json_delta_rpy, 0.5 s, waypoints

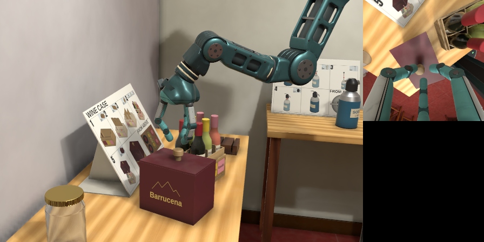R 421 307 198, 0 -1 -100, -89 -46 0, 30, tips 0 -23 152, 20 12 153, -20 12 152. Base. Camera 28 1242 537, 37 -89 -28, -92 -39 2

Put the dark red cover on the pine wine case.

{"arm": {"position": {"x": -4.9, "y": 15.4, "z": -5.7}, "rotation": {"roll": 0.3, "pitch": -0.2, "yaw": 3.1}, "thumb": {"thumb_x": 0.0, "thumb_y": 0.7, "thumb_z": 0.2}, "index": {"index_x": 0.4, "index_y": -0.4, "index_z": 0.0}, "middle": {"middle_x": 0.5, "middle_y": -0.4, "middle_z": 0.0}}, "base": {"forward": 0.3, "left": 0.0, "turn_left": -0.1}}
